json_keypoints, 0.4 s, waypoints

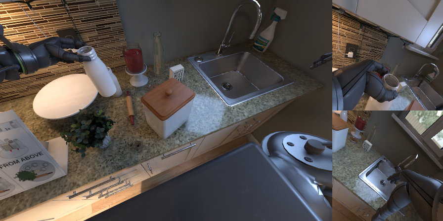R 215 -645 302, 0 0 -100, 100 0 0, 81, tips 13 -11 103, 20 89 104, 5 90 105, -9 34 56, -18 33 50. L 516 50 370, -6 -90 -43, -100 6 1, 36, tips 13 -16 104, 19 -64 105, 5 -65 105, -9 -36 47, -18 -35 43. Base. Head -23 55. Camera 118 -29 575, 52 -22 -82, -39 -92 0
{"right": {"points": [215.6, -645.0, 421.7, 165.0, -644.9, 301.8, 265.6, -644.8, 301.6], "thumb": [12.6, -10.6, 103.2], "index": [19.9, 88.9, 104.3], "middle": [5.2, 89.6, 105.3], "ring": [-8.6, 33.8, 55.7], "little": [-17.6, 33.2, 50.2]}, "left": {"points": [523.5, 157.8, 422.1, 487.8, 51.7, 370.7, 543.8, 48.1, 369.9], "thumb": [12.6, -15.6, 104.3], "index": [19.1, -63.8, 105.4], "middle": [4.9, -64.7, 105.1], "ring": [-8.7, -35.9, 47.2], "little": [-18.2, -34.7, 43.1]}, "base": [0.0, 0.0, 0.000], "head": [-0.396, 0.967]}

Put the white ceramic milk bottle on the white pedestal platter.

{"right": {"points": [215.6, -645.4, 421.5, 165.0, -645.2, 301.6, 265.6, -645.2, 301.4], "thumb": [12.5, -10.3, 103.3], "middle": [4.8, 89.6, 105.3], "ring": [-8.7, 33.9, 55.9], "little": [-17.7, 32.7, 50.4]}, "left": {"points": [532.9, 174.4, 405.4, 544.0, 65.0, 353.1, 583.7, 77.1, 352.7], "thumb": [15.1, -36.9, 99.2], "index": [17.9, -55.0, 103.5], "middle": [5.2, -51.7, 101.1], "ring": [-8.8, -36.2, 47.0], "little": [-17.9, -34.7, 43.2]}}
